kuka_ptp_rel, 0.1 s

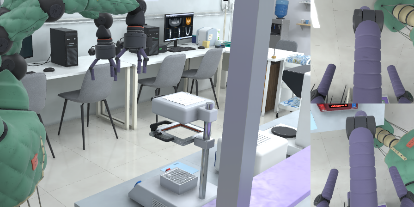R joints -40 38 23 50 -26 92 60, 519 101 477, 0 -25 -97, -27 -93 24, 102. L joints 7 -7 13 116 -20 53 -11, 395 281 405, 6 -6 -100, -26 -96 4, 102. Torso joints 435. Camera 611 -1319 810, -1 95 -30, 100 2 3

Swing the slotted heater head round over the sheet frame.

R: PTP_REL {A1 -0.02, A2 -0.06, A3 0.00, A4 0.09, A5 0.00, A6 -0.03, A7 0.04}
L: PTP_REL {A1 0.00, A2 -0.06, A3 0.00, A4 0.05, A5 0.00, A6 -0.01, A7 -0.01}
